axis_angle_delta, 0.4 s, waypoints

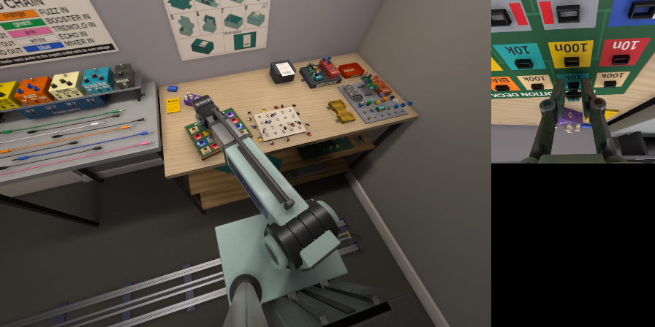R 700 190 55, 41 11 -91, -25 97 0, 20. Base. Camera 18 152 790, 47 -13 -87, -27 -96 0

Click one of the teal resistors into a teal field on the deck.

position: 0.0 0.0 -0.8; gripper: 0.0
